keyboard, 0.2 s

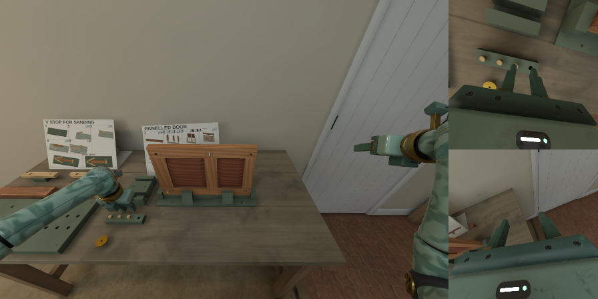R 442 264 362, 16 62 77, 98 0 -21, 62. L -394 562 354, 0 99 15, 100 0 0, 28. Base. Head 0 36. Camera 645, 0 59 81, 100 0 0

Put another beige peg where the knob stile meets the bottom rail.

L> a10 s3 k5
